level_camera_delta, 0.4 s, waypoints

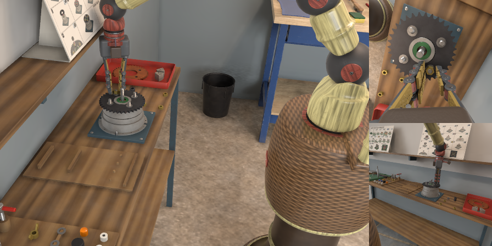R -195 675 1249, -1 100 0, -97 -1 -25, 24. Base. Camera 800, 3 54 84, 100 -6 0

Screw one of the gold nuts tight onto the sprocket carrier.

R500500500500561501487 B500500500
